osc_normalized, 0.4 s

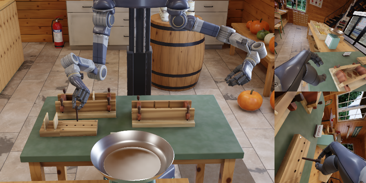R 577 -316 128, 59 -30 -75, 44 90 0, 3, tips 15 33 124, 16 58 126, 6 44 68, -9 41 60, -21 40 55. L 479 420 211, -1 -78 -62, -100 0 1, 31, tips 15 -24 125, 24 -69 125, 6 -70 125, -10 -40 66, -21 -40 59. Base. Camera 2015 -79 895, -90 3 -43, 3 100 0

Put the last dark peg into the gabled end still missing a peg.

[-0.161, 0.519, 0.168, -0.002, -0.008, 0.186, 1.00, 0.000, 0.000, 0.000, 0.000, 0.000, 0.000, 0.000, 0.001, -0.012, -0.003, 0.003, -0.008, -0.002, 0.002, -0.008, -0.001, 0.002, -0.001, 0.000, 0.000, 0.000, 0.36, 0.000, 0.000, 0.000, 0.000, 0.000, 0.000, 0.000, 0.000, 0.000, 0.000, 0.000, 0.000, 0.000, 0.000, 0.000, 0.000, 0.000, 0.000]
